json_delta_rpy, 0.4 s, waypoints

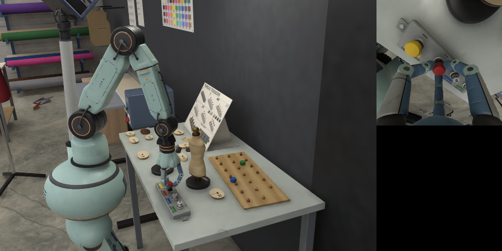R 265 -182 60, -1 0 -100, 23 -97 0, 20, tips 0 -18 146, 15 9 145, -17 8 146. Base. Camera -75 -1384 782, 32 88 -35, 93 -35 -5

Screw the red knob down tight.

{"arm": {"position": {"x": 0.0, "y": 0.1, "z": 0.6}, "rotation": {"roll": 0.1, "pitch": 0.0, "yaw": 1.5}, "grip": 0.16, "thumb": {"thumb_x": 0.0, "thumb_y": -2.2, "thumb_z": 0.2}, "index": {"index_x": 2.3, "index_y": 1.5, "index_z": 0.2}, "middle": {"middle_x": -2.1, "middle_y": 1.0, "middle_z": 0.1}}, "base": {"forward": 0.1, "left": 0.0, "turn_left": 0.0}}
